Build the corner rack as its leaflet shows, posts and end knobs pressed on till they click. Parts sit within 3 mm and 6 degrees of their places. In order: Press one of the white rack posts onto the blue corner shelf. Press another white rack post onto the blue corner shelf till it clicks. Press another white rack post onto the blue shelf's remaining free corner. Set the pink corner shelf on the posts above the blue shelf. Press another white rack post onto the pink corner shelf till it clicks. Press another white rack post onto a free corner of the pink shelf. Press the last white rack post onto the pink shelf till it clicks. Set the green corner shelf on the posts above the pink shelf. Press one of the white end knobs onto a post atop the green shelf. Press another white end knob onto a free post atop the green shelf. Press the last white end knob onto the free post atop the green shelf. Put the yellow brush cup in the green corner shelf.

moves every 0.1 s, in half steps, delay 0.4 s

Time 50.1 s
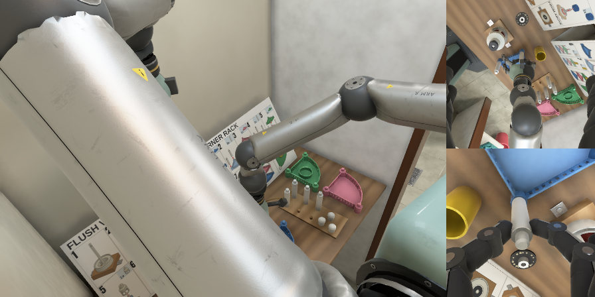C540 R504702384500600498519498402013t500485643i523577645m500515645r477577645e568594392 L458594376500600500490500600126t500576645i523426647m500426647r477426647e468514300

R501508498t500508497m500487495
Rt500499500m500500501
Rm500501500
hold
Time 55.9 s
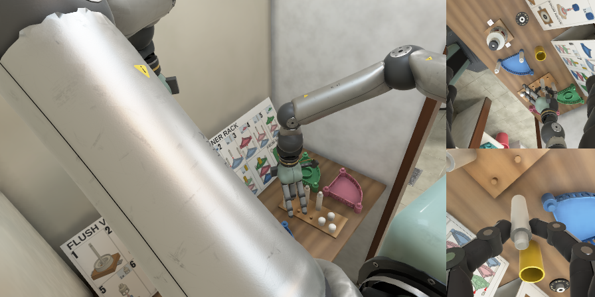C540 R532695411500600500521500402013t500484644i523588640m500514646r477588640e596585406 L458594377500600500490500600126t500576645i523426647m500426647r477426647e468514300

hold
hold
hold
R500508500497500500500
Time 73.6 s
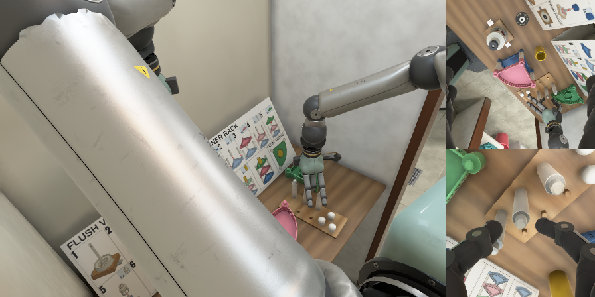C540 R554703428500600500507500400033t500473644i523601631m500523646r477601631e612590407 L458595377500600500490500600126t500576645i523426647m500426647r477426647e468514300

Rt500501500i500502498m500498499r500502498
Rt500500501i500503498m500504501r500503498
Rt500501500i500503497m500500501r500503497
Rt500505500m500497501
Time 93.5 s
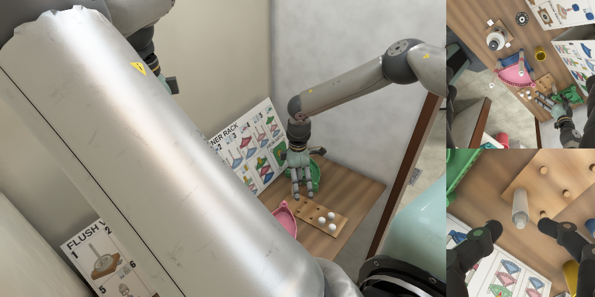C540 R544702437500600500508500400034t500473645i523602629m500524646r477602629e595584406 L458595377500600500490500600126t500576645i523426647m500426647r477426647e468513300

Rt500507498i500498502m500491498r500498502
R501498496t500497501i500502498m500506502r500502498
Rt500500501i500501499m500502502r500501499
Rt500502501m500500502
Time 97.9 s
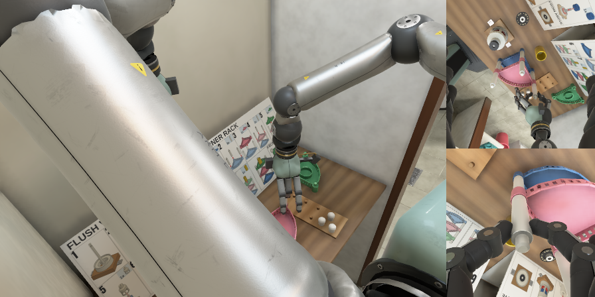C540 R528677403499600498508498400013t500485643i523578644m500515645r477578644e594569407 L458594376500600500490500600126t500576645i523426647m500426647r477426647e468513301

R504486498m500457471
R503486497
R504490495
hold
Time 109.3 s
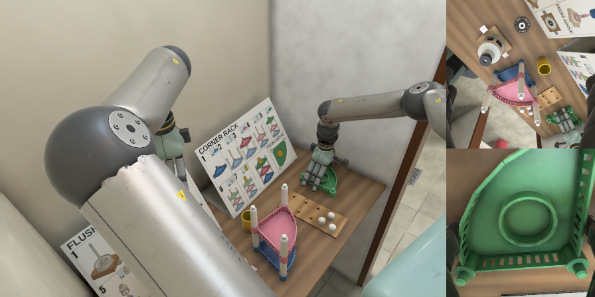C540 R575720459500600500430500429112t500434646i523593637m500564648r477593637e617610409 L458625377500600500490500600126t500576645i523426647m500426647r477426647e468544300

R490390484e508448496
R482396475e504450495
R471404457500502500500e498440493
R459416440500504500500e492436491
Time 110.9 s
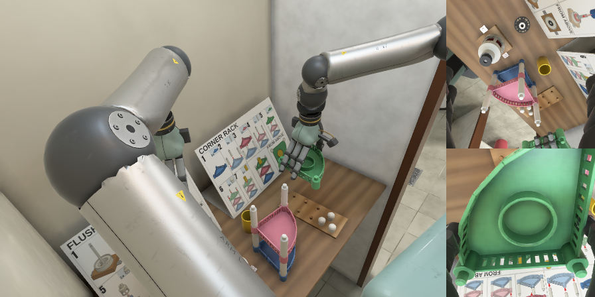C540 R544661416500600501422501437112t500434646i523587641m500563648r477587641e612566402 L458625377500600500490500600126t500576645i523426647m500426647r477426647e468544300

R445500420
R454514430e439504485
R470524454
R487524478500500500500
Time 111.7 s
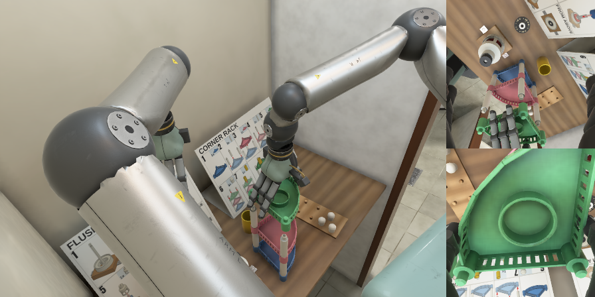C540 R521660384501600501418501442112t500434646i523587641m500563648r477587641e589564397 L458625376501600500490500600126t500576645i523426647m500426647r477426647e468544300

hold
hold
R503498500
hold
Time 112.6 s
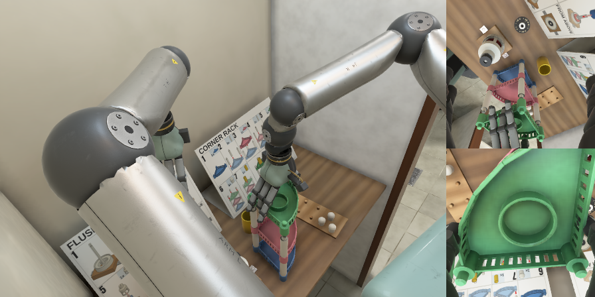C540 R521662383500600500418501442112t500434646i523587641m500563648r477587641e589565397 L458625376500600500490500600126t500576645i523426647m500426647r477426647e468544300

R502514494502504504500
R504516495
R503514497
R501514498
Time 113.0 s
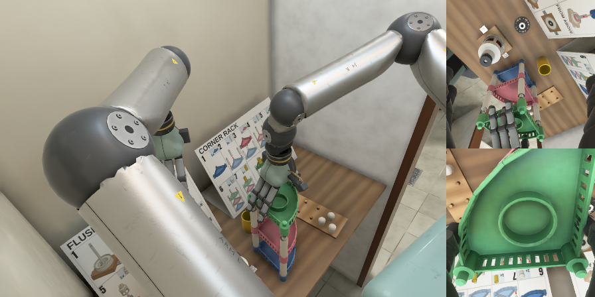C540 R521662383500600500418500443112t500434646i523587641m500563648r477587641e590565398 L458625376501600500490500600126t500576645i523426647m500426647r477426647e468544300

R501514498
R501512498t500529503m500457499
R501510498
hold
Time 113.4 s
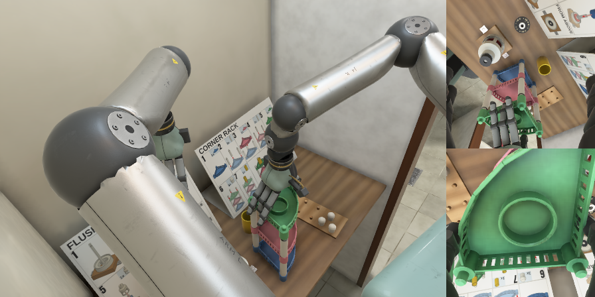C540 R521666383499600501417500444112t500434646i523587641m500563648r477587641e589568399 L458625376500600500490500600126t500576645i523426647m500426647r477426647e468544300

hold
hold
Rt500522503m500467501 L494504500
Rt500507502m500489502 L487510503500502500500
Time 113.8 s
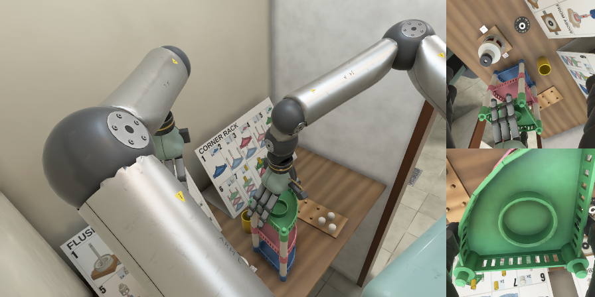C540 R521668383499600501417500444112t500434646i523587641m500563648r477587641e589569399 L458625376500600500490500600126t500576645i523426647m500426647r477426647e468544300

Rt500499500m500500501 L478520505500504500500
Rm500500501 L469526508500506500500
Rm500500501 L467528509502508501500
Rt500500501m500500501 L469526508502506501500
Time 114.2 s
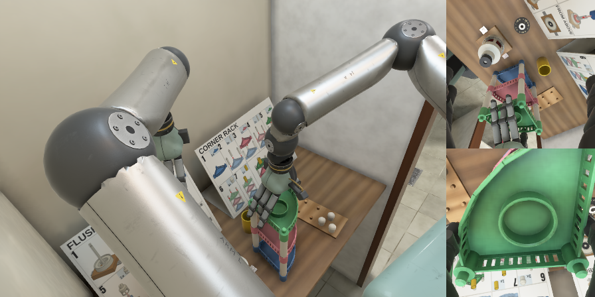C540 R521668383499600501417500444113t500434646i523587641m500564647r477587641e589569399 L456627377501600500491500600126t500576645i523426647m500426647r477426647e468545301

Rt500498501m500502500 L479518503500504500500
Rt500493500i500505496m500506499r500505496 L489510501
Rt500492499i500508494m500506499r500508494 L496502499
R503496497t500495499i500512491m500505499r500512491
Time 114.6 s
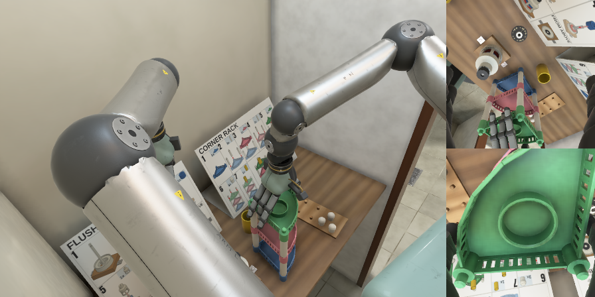C540 R521669383499600501417500444117t500431645i523587641m500566648r477587641e589569399 L449633379500600500496500600126t500576645i523426647m500426647r477426647e466549304

R503486497t500499500i500511492r500511492
R503470500i500508493m500501500r500508493
R503456500i500505496r500505496
R507448501m500501500
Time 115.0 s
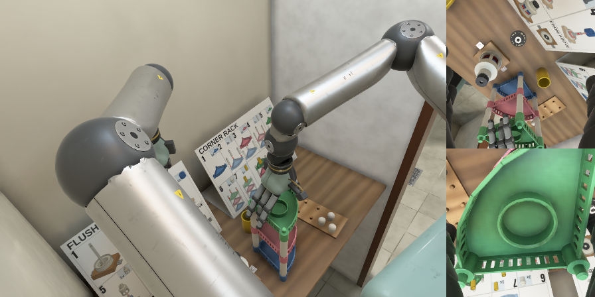C540 R521668383499600501417500444126t500424645i523593636m500572647r477593636e589569399 L447634379501600500497500600126t500576645i523426647m500426647r477426647e466550305

R526454509500498500500i500503497r500503497e529472496
R547466521500494500500t500502500i500502498m500498500r500502498e549468497
R561480530500482500500t500505500m500495500e558476502
R567494533498470499500t500508500m500492500e562490507
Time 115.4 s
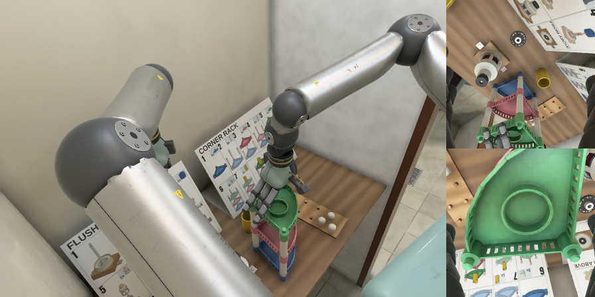C540 R522660383499600501417499444126t500424645i523601631m500574647r477601631e591565398 L447634379500600500497500600126t500576645i523426647m500426647r477426647e466550305

R568502534498464499500t500510499m500490499
R565506531501464498500t500510499m500490499
R564508530501464498500t500508499m500490499
R562512529501464498500t500507500m500490500
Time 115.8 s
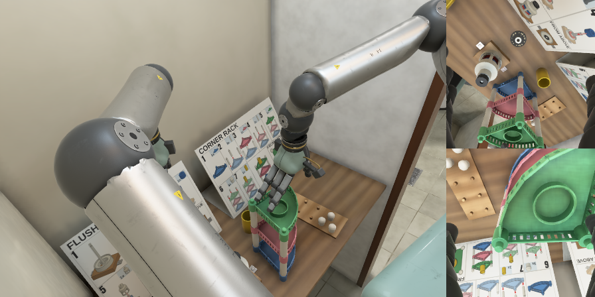C540 R533655389499600501425499433122t500429646i523601631m500569647r477601631e604559398 L447634379500600500497500600126t500576645i523426647m500426647r477426647e466550305

R561520527500464500500t500506500m500489500
R555528525500464500500t500507500m500489501
R549540523501464498500t500507499m500488500e530516504
R540550521501466498500t500508500m500488500
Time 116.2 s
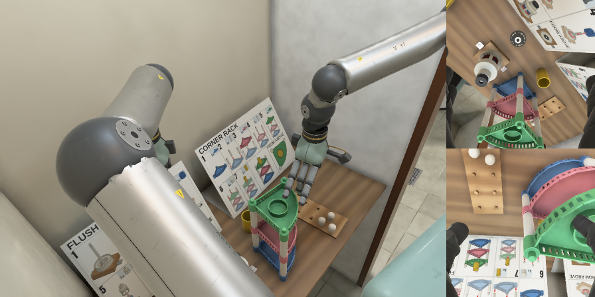C540 R547658397499600500447500415099t500440645i523601631m500556646r477601631e618561400 L447634380500600500497500600126t500576645i523426647m500426647r477426647e466550305

R531566516501470498500t500508500m500488500
R525582511501478498500t500508500m500489500e506560524
R516592506500488500500t500509500m500489500e495570525
R507602501t500509500m500495500e487578525
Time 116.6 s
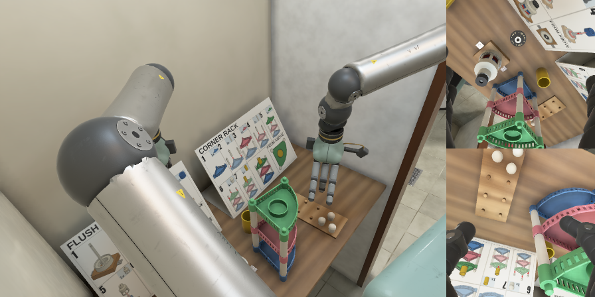C540 R558666402499600500472500404078t500447645i523601631m500542647r477601631e627565401 L447634380500600500497500600126t500576645i523426647m500426647r477426647e466550305

R501600498t500509500m500495500e482578521
R500600497t500509500m500497500e483582517
R500596497t500510500m500497500e484582513
R500586497t500504500
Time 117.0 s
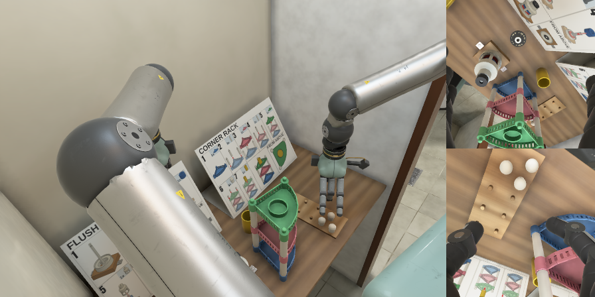C540 R562687404500600500482500402057t500456645i523601631m500530647r477601631e627580406 L447634380500600500497500600126t500576645i523426647m500426647r477426647e466550305

R500562497t500506498i500501499m500488497r500501499
R500536497t500502500i500502498m500499500r500502498
R501516498t500504500m500502500
Rt500505499i500502498m500497499r500502498
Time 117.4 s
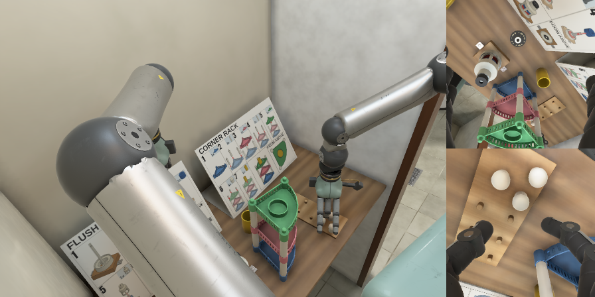C540 R562709404500600500482500402045t500465645i523600631m500527647r477600631e623596409 L447634380500600500497500600126t500576645i523426647m500426647r477426647e466550305

Rt500504500i500504496m500503500r500504496
R500496497
Ri500504496m500504501r500504496
hold
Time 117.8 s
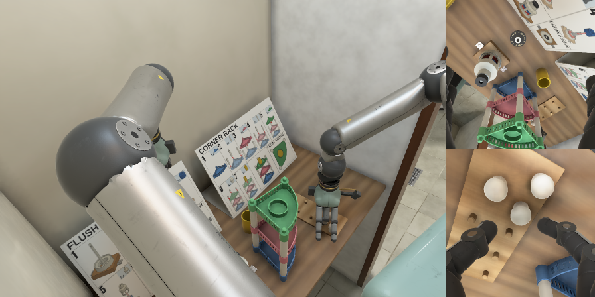C540 R562714404500600500482500402038t500469645i523600632m500525646r477600632e622599409 L447634380500600500497500600126t500576645i523426647m500426647r477426647e466550305

L500500497
R498498499 L498500496
hold
R500498497
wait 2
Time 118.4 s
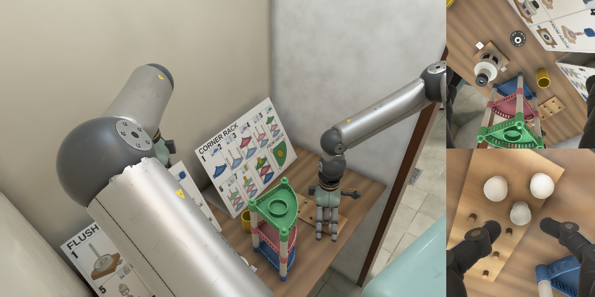C540 R562714404500600500482500402038t500472645i523600632m500527646r477600632e622599409 L447634380500600500497500600126t500576645i523426647m500426647r477426647e466550305

R500506497
R500516497
R500524497
R500526497t500501500i500503497m500499500r500503497
R500520497t500502500i500503498m500496500r500503498
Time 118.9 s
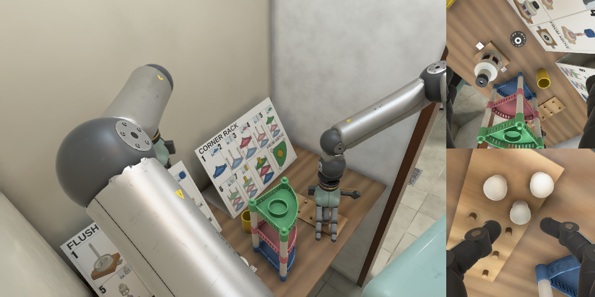C540 R562714404500600500482500402038t500472645i523600632m500527646r477600632e622600409 L447634379500600500497500600126t500576645i523426647m500426647r477426647e466550305

R501514498t500509498i500501499m500485496r500501499
R501506498t500501500i500503497m500499500r500503497
Ri500502498r500502498
Rt500498501
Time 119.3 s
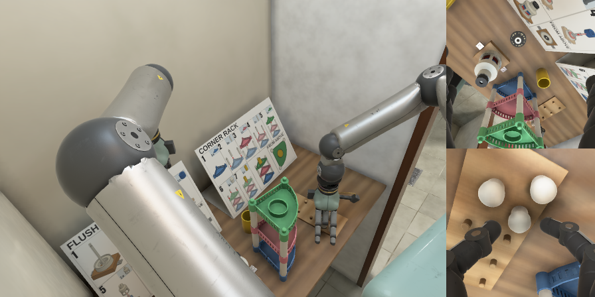C540 R562719404500600500482500402037t500472645i523600632m500526646r477600632e621603409 L447634380500600500497500600126t500576645i523426647m500426647r477426647e466550305

Rt500502501m500497501
Rt500504500m500496500
Rt500505500
Rt500505500m500495500
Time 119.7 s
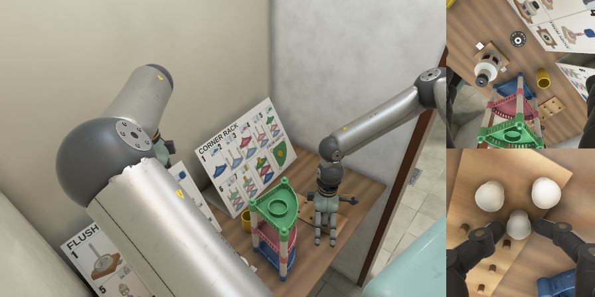C540 R562721404500600500482500402031t500475644i523602629m500523646r477602629e620603409 L447634379500600500497500600126t500576645i523426647m500426647r477426647e466550305

Rt500505500
Rt500501500m500499500
Rt500512495i500497503m500482492r500497503
Rt500523489i500494505m500466481r500494505
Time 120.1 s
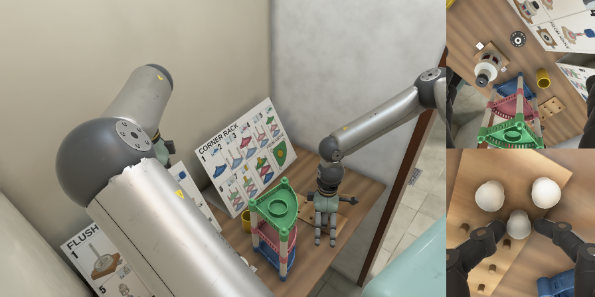C540 R562721404500600500482500402024t500478645i523602629m500520646r477602629e620603409 L447634379500600500497500600126t500576645i523426647m500426647r477426647e466550305

R500490497t500527487m500462477
R500476497t500525488i500494505m500463479r500494505
R500450497t500526487i500494505m500462477r500494505
R501422496i500493505r500493505e510454498
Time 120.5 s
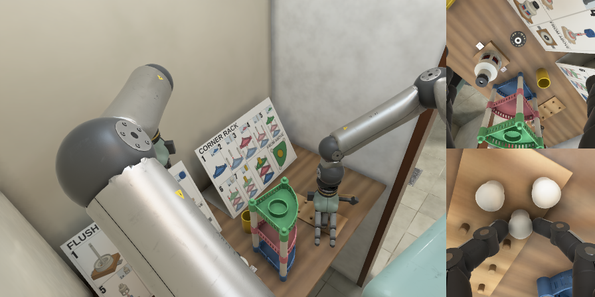C540 R562721404500600500482500402019t500481644i523602630m500517646r477602630e620603409 L447634379500600500497500600126t500576645i523426647m500426647r477426647e466550305

R501404498i500493505m500462478r500493505
R501396498
R501398496t500525488i500495503r500495503
R500394497e515444489
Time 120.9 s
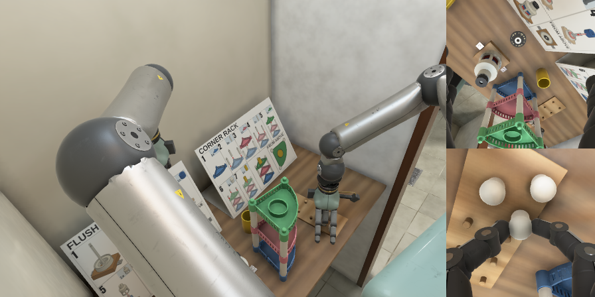C540 R562713404500600500482500402017t500482644i523594636m500516645r477594636e623597409 L447634380500600500497500600126t500576645i523426647m500426647r477426647e465550305

R500396497e509444486
R497394497i500497501m500463478r500497501e507442485
R487396494e490430481
R472406487i500497501r500497501e470428480
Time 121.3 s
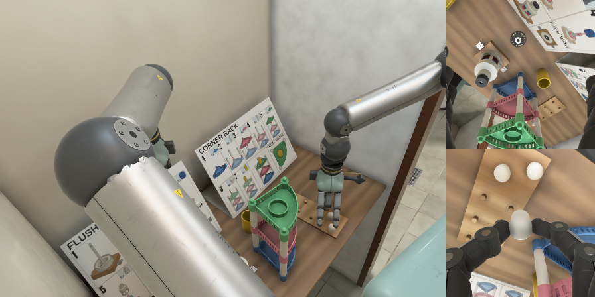C540 R562691404499600500482500402017t500482644i523587641m500516645r477587641e629585407 L447634379500600500497500600126t500576645i523426647m500426647r477426647e465550305

R451416480i500496502r500496502e450428479
R430430475i500495502m500462478r500495502e430438481
R415452470501498498500
R405466467500498500500
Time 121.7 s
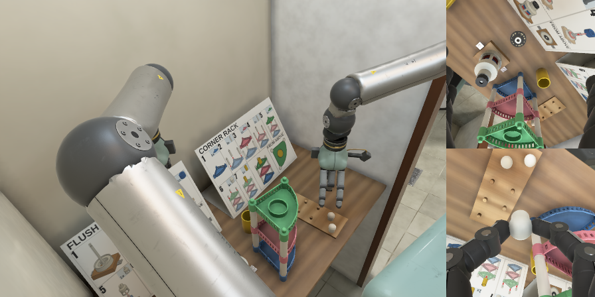C540 R560668403499600500482500402017t500482644i523583643m500516645r477583643e629570403 L447634379500600500497500600126t500576645i523426647m500426647r477426647e466550305

R403478466
R403488466
R405492464e400496476
R405496464e399498470
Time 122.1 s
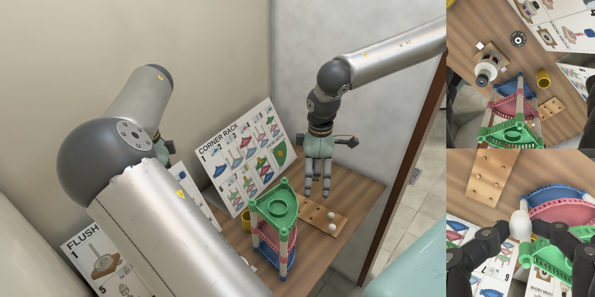C540 R543655398500600501483501401017t500482644i523578645m500516645r477578645e612560400 L447634379500600500497500600126t500576645i523426647m500426647r477426647e466550305

R405498467e404504469
R412502468
R431506476
R458508485
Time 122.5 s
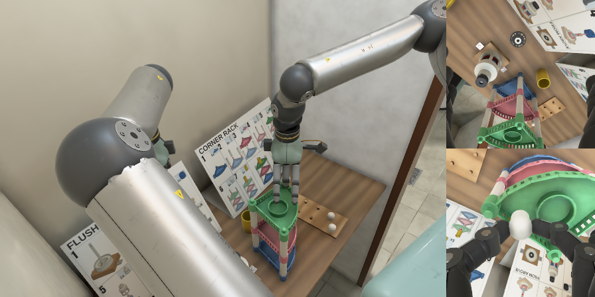C540 R522652391500600500483500401017t500482644i523578645m500516645r477578645e590559394 L447634380500600500497500600126t500576645i523426647m500426647r477426647e466550305

R481506492
hold
hold
hold
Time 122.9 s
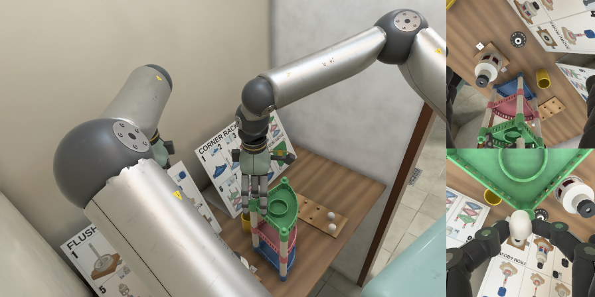C540 R504653385500600500483500401017t500482644i523578645m500516645r477578645e575561389 L446635379500600500497500600126t500576645i523426647m500426647r477426647e465550305

hold
hold
R503500500
R506500500
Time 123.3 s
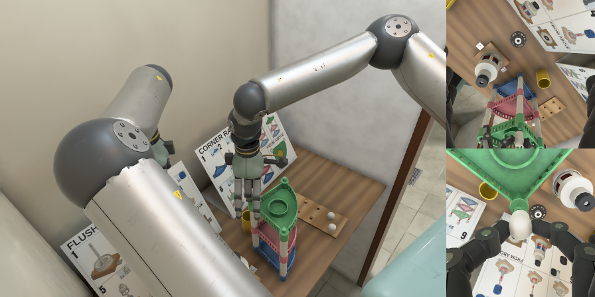C540 R502654384500600500483500401017t500482644i523578645m500516645r477578645e575562388 L447634379500600500497500600126t500576645i523426647m500426647r477426647e465550305

R506500500
hold
hold
R503508500497500500500
R502516501
